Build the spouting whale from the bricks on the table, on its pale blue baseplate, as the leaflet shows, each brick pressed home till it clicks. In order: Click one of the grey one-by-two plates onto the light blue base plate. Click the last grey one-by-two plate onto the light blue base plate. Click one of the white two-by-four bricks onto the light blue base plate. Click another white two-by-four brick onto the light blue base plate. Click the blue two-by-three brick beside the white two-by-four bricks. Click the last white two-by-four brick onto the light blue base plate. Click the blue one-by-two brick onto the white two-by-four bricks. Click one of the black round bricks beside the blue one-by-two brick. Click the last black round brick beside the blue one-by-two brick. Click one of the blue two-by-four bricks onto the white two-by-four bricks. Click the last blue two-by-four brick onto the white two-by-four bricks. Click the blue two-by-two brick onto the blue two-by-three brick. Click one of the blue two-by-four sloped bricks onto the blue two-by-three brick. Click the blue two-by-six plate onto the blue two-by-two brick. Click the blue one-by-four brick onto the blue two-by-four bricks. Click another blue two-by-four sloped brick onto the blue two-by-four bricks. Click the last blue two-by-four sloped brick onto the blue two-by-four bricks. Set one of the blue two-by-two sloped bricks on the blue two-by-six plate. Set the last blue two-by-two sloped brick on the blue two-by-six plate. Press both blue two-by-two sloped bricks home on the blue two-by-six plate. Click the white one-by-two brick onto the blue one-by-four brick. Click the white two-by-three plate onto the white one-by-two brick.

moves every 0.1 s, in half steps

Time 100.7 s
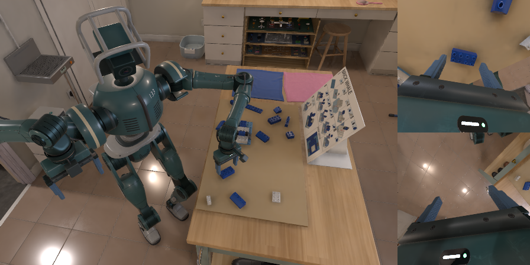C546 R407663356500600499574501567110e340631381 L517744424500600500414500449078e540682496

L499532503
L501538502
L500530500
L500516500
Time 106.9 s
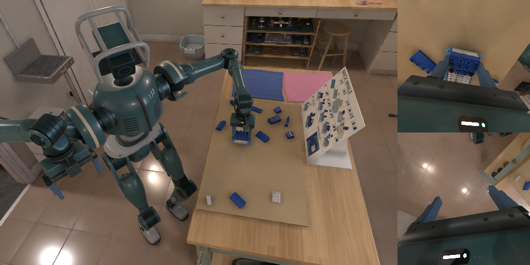C546 R407663356500600499574501567110e340631381 L539743472501600499402501521063e529680547

L502528499
hold
hold
hold
L501510502
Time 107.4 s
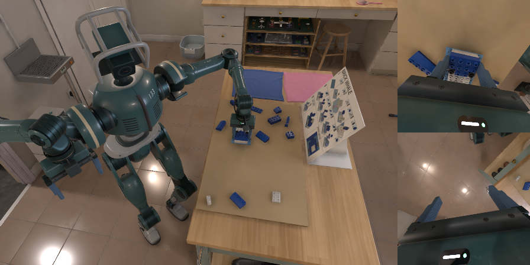C546 R407664356500600499574501567110e340631381 L539744472501600499402501521063e529680547

L499502503500500500510
L498500501500500500509
hold
L500498500
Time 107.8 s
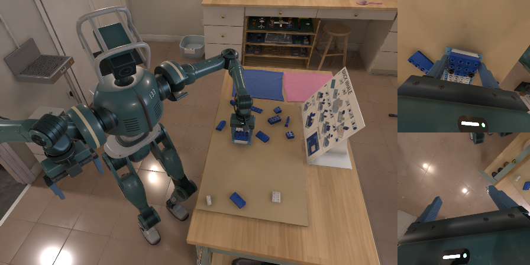C546 R407663356500600499574501567110e340631381 L539744472501600499402501521072e529680547

hold
hold
hold
L500486500
L506470504500498500500
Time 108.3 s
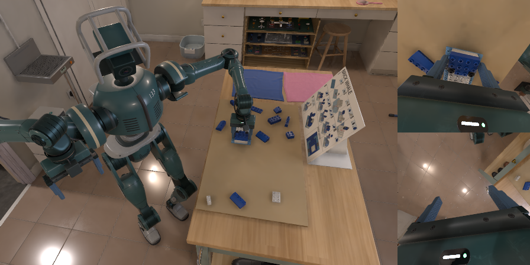C546 R408663356500600499574501567110e340631381 L539743472501600499402501521072e529680547

L523462515500492500500
L544464534500482500500
L569476552500472500500
L593490567502464499506
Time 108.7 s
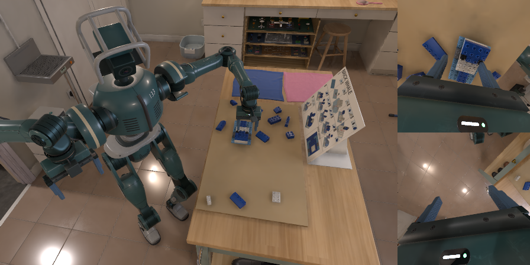C546 R407663356500600499574501567110e340631381 L548736478501600499400501509072e526679551

L604500577503460501500
L608500580500458500500
L609500582500458500500
L604502577502460499500
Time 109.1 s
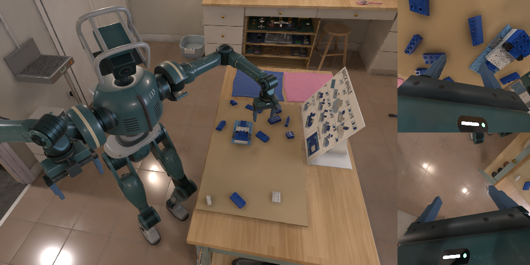C546 R407663356500600499574501567110e340631381 L571736495500600499402500479078e524679554

L589512565502466499500
L567524549502474499500
L541530528501484497500
L520530512
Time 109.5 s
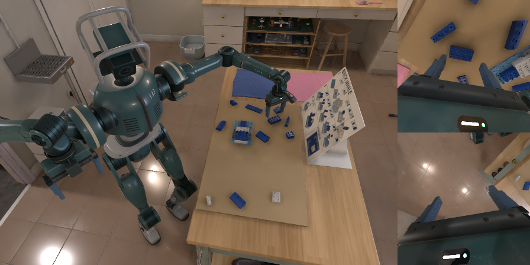C546 R408663356500600499574501567110e340631381 L586740506500600500408500460078e526680551

L506518504
L500506500500500500500
hold
hold
hold
